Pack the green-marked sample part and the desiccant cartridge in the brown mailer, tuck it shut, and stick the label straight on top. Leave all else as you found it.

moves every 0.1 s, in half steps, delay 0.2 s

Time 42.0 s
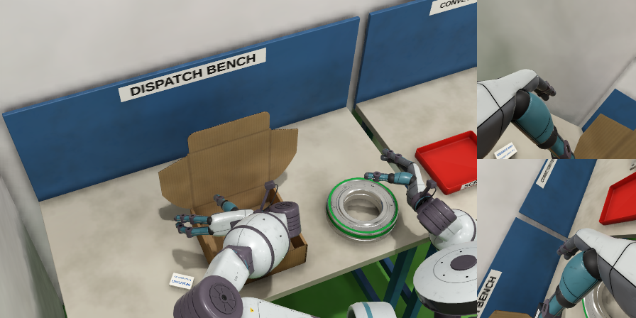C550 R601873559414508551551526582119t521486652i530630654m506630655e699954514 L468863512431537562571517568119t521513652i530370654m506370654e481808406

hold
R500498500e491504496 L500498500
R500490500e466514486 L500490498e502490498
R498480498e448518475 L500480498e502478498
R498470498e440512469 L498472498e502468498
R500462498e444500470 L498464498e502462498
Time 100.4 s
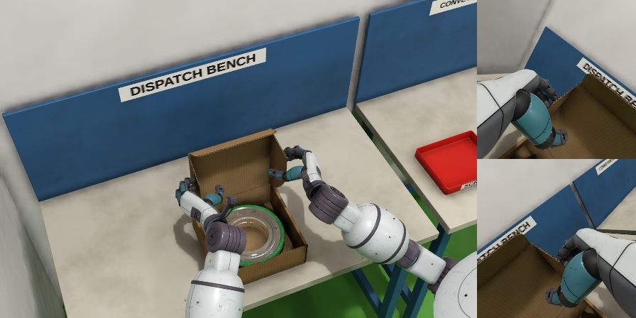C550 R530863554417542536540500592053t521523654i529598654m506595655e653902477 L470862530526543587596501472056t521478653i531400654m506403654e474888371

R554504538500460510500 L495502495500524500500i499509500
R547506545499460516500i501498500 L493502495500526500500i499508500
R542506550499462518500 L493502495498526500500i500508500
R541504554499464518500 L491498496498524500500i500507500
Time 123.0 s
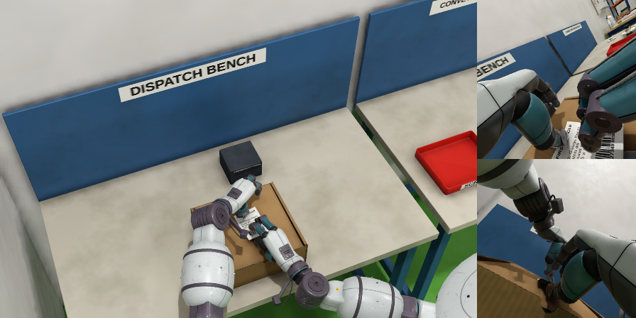C550 R509904517451549572477413544027t522533654i530581654m506581655e654919451 L502903549521589541459546421050t522478652i530407655m506407655e480882397

R527488484496500497500t500502499
R549474509493498495500e547492521
R569464533489498492500e568478542
R583460545490498490500e578468550 Lt495516501
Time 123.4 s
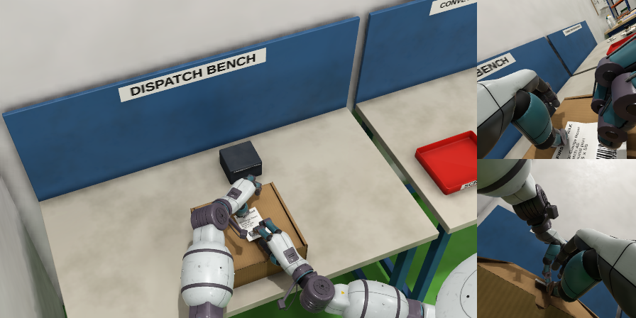C550 R517899515452553570474415546025t522535653i530580654m506581655e660919451 L502903549522589541460546421049t522477653i530407655m506407655e480882397

R589460548490498490500e585462549
R593462549489498492500e591458549 Lt495516500
R593468549491498492500e593454547 Lt495515500
R595470551491498492500e594450543
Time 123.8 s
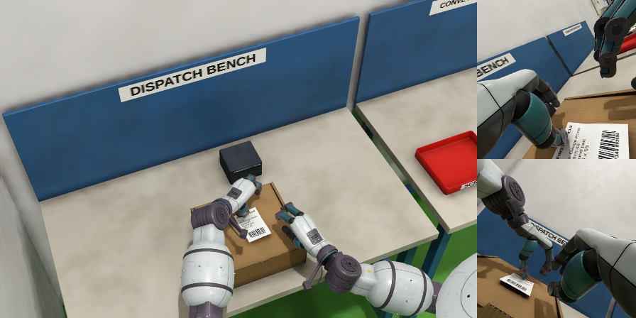C550 R536891524454560565469420552025t522535653i530580654m506581655e678912461 L502902549521589541459546421050t522477653i530407655m506407655e480882397

R595472551491498492500e597444537
R595472551491498492500e598436533
R595474551493500493500e598430532
R595476551491500492500e599424528
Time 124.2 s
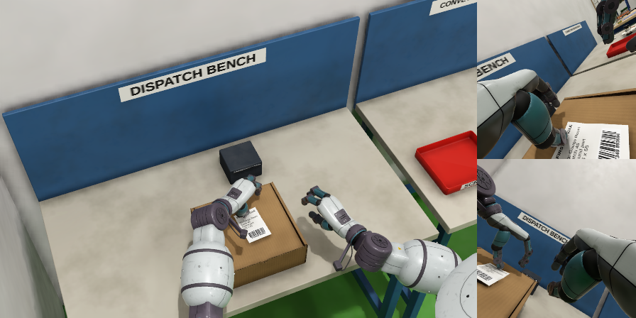C550 R554886532456565562464424555025t522535653i530580654m506581655e698901469 L502903549521589541459546421049t522477653i530407655m506407655e480882397

R595476551491498492500e599418524
R595472551489498492500e600410522
R595474551489498492500e597402517
R594472555488498490500
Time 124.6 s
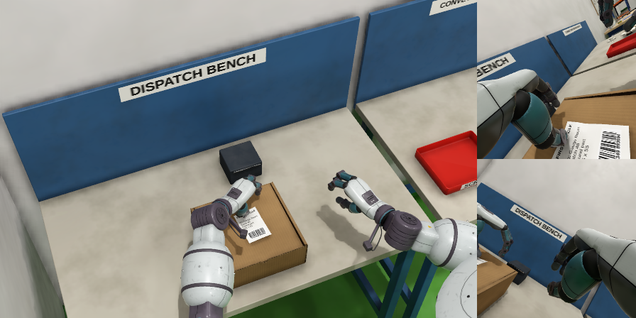C550 R576880542459572556459431559025t522535653i530580654m506581655e718884473 L502903549521589541460546421049t521477653i530407655m506407655e480882397

R585474549488496490500
R570478543489498492500
R546486528493498495500 Lt495515500
R518494515
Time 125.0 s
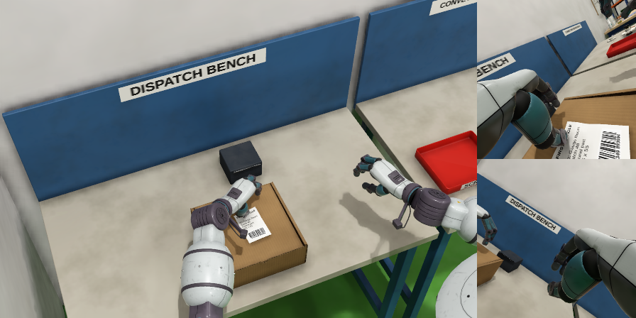C550 R593875550463578550454437563025t521535653i530580654m506581655e735864475 L502903549521589541459546421050t521477653i530407655m506407655e480882397

R501500506498500498500
R495504503
hold
hold
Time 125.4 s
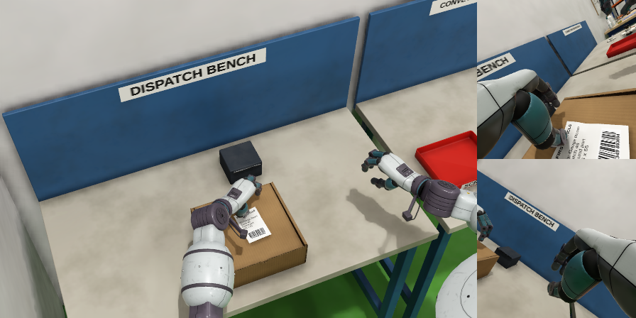C550 R595874551463579549453438564025t522535653i530580654m506581655e737860475 L502903549521589541460546421049t521476653i530407655m506407655e480882397

hold
R495506505
R495508507 L496524501
hold
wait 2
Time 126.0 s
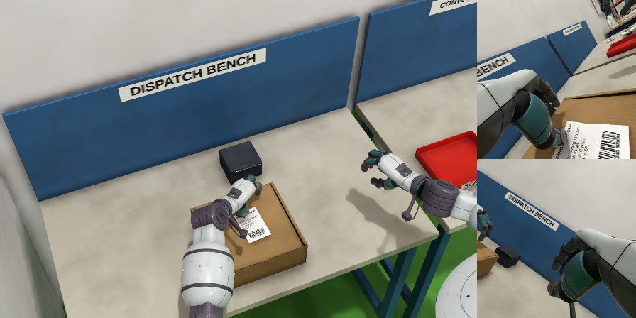C550 R595875552464579549454439564025t522535653i530580654m506581655e737861475 L502903549521589541459546421049t521477653i530407655m506407655e480882397

L499522496
L506516479
L515512462
L519508449t499516501
L524508443t502514501
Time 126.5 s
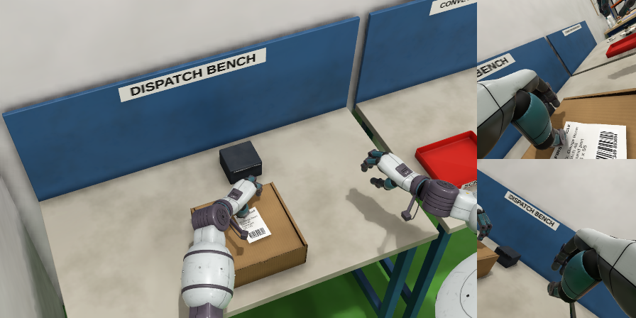C550 R594875552463579549453439564025t522535653i530580654m506581655e737861475 L503903545521589541459546421050t516477652i530407655m506407655e479883393

L526508444t504512501
L530508446t506509501
L533508453t506506501
L535506465t506503501
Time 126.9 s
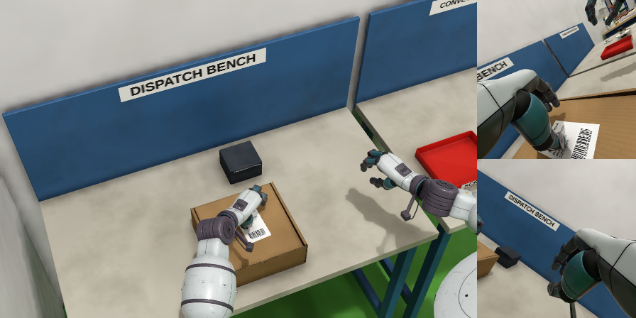C550 R594875552463579549453439564025t522535653i530580654m506581655e737861475 L508902536520589541459546421057t516484653i530407655m506407655e476885382

L533508496t505501501
L526508527t504499500
L508508548t503496500
L488508555t501494500
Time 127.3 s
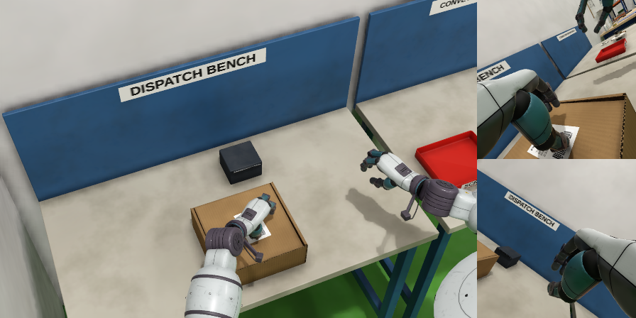C550 R594875552464579550453438564025t522535653i530580654m506581655e737861475 L514902531521589541459546421059t522487654i530407655m506407655e476886381

L478506557t499494500
L476506555t498495499
L478504555t498496499
L473502548
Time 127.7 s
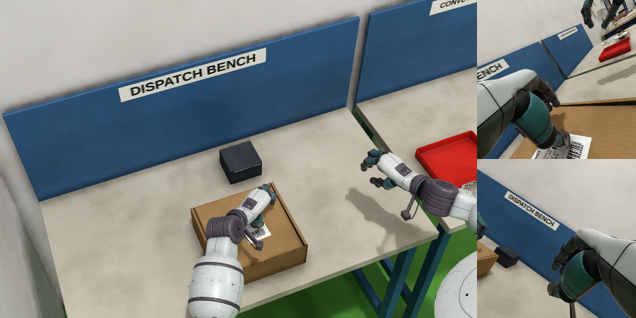C550 R594875552464579549453439564025t522535653i530580654m506581655e737861475 L512903542522589541459546421053t524480654i530407655m506407655e480885392

L466504533t498499500
L455506512
L448506493
L451506477t498502500
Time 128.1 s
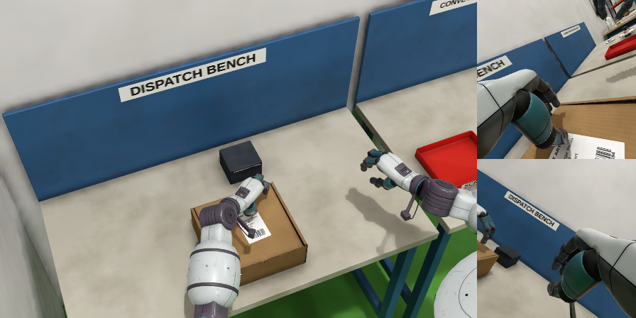C550 R594875552464579549454439564025t522535653i530580654m506581655e737861475 L506902551522589541459546421049t522476653i530407655m506407655e482883398

L470506462t498503500
L495506450t499504500
L514506444t499505500
L522504443
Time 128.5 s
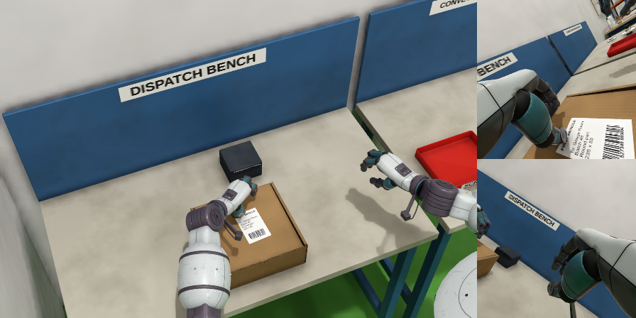C550 R594875552464579549453439564025t522535653i530580654m506581655e737861475 L498903546521588541459547421047t521474653i530407655m506407655e479883392

L524506443t501505501
L524506445t501505501
L524506447
L521506453t502505501
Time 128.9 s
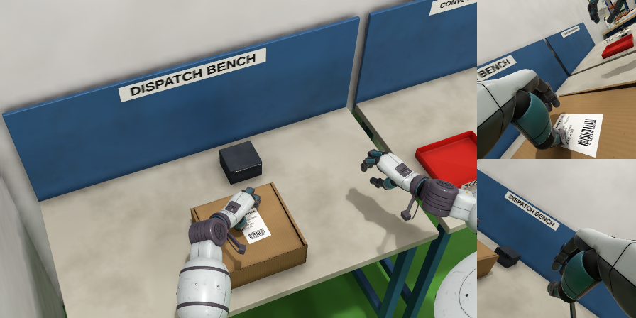C550 R594875552463579549453439564025t522535653i530580654m506581655e737861475 L502903534521589542459546421049t520476653i530407655m506407655e476886381

L515504470t502505500
hold
Lt502504500
hold
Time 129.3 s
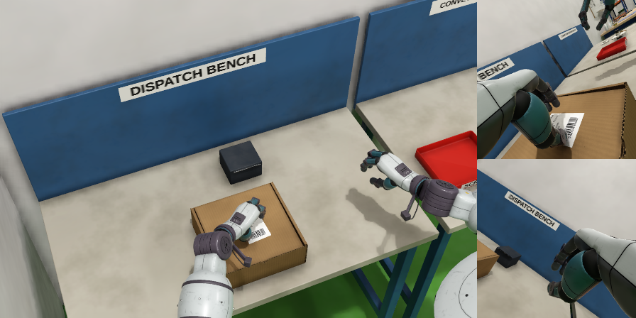C550 R594875552464579549453439564025t522535653i530580654m506581655e737861475 L505903526521589541459546421051t521478653i530407655m506407655e474886374

Rt500497500i499503501m500503500 L502496500t501505501i500498500m500498500
Rt500494500i499506501m500506500 L500474498t501509500i500494499m500494499
Rt500491500i500509500m500509500 L492452490500498498500t501513500i500491500m500491500
Rt500489500i500511500m500511500 L472446465502492498500t500509500i500489500m500489500
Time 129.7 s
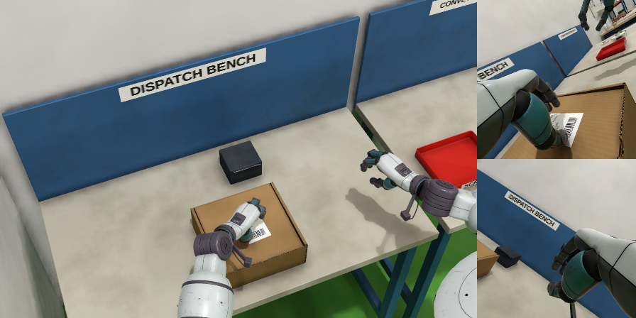C550 R594875552464579549453439564030t521533653i530583655m506583655e737861475 L505901526521589541459546421058t522483654i530405655m506405655e474886375

Rt500489500i500511500m500511500 L452460437502484500500t499508500i500489500m500489500
Rt500491500i500509500m500509500 L441468422502480498500t499505500i500492500m500491500
Ri500505500 L439468420502480498500
L439472422502480498500i500498500m500498500
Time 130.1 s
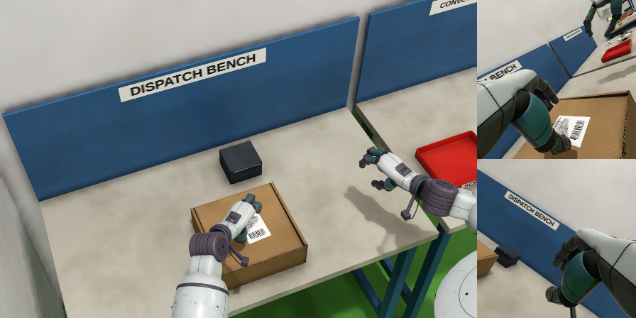C550 R594875552463579549453439564053t521522653i530595655m506595655e737861475 L498893518518588544465547419080t522493654i530393655m506393655e468882362

L440472424502480498500
L438472424502480500500
L438470424502480500500
L439472422502480498500
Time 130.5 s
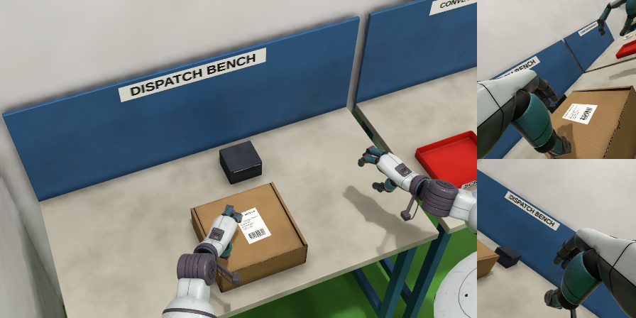C550 R594875552463579549453439564060t521518653i530598655m506599655e737861475 L485886503512587548478549416085t521495653i530390655m506389655e463875342

L439472422502480498500
L439472422502480500500
L442472429500480500500
L452478441500484500500
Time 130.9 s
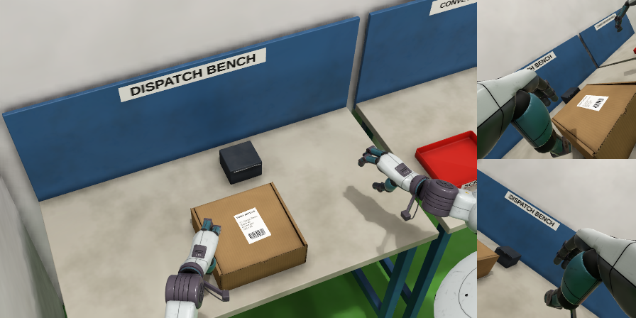C550 R594875552463579549453439564060t521518653i530598655m506599655e737861475 L472880487506586551491551415085t521495653i530390655m506389655e460864323

L467484458500488500500
L483494479500494500500
L495498495
hold
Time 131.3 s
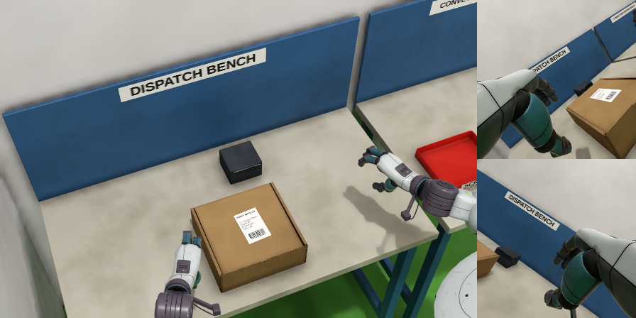C550 R594875552463579549453439564060t521518653i530598655m506599655e737861475 L462875475500585552500552415085t521495653i530390655m506389655e459855312

hold
hold
hold
R500498498 L500502498
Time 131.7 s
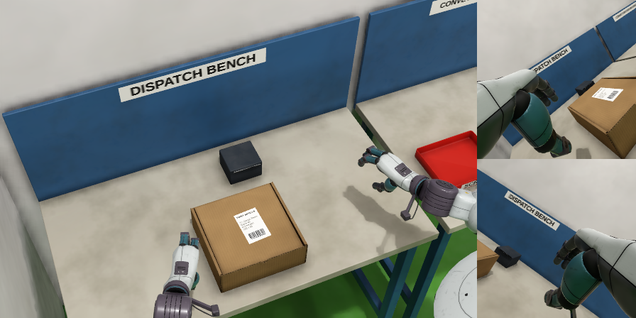C550 R594875552464579549453439564060t521518653i530598655m506599655e737861475 L462875476500586552500552414085t521495653i530390655m506389655e459855312

R503496496 L500502498
hold
hold
hold
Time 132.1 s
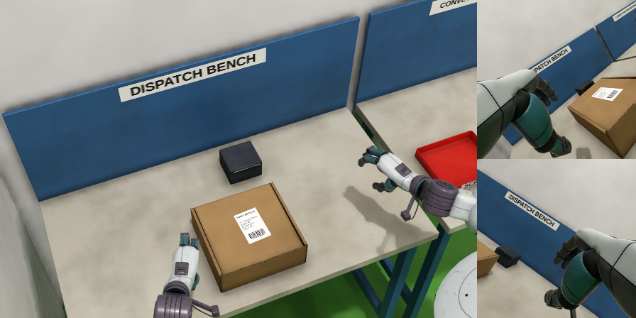C550 R595875551464579549453439564060t521518653i530598655m506599655e737861475 L462875475500586552500552414085t521495653i530390655m506389655e459855312

hold
hold
hold
hold
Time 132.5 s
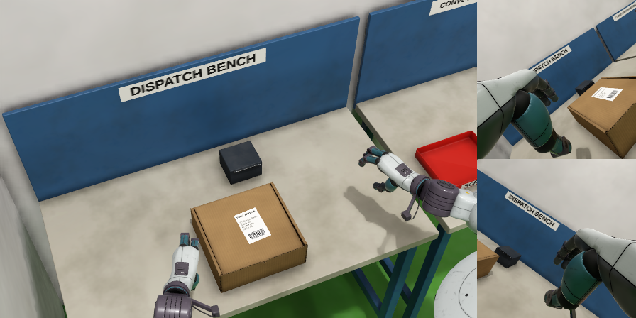C550 R595875552464579549453439564060t521518653i530598655m506599655e737861475 L462875475500586552500552414085t521495653i530390655m506389655e459855312

hold
hold
hold
hold
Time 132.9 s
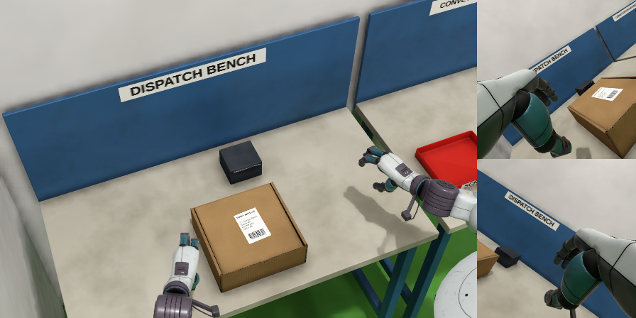C550 R595875552464579549453439564060t521518653i530598655m506599655e737861475 L462875475500586552500552414085t521495653i530390655m506389655e459855312

done
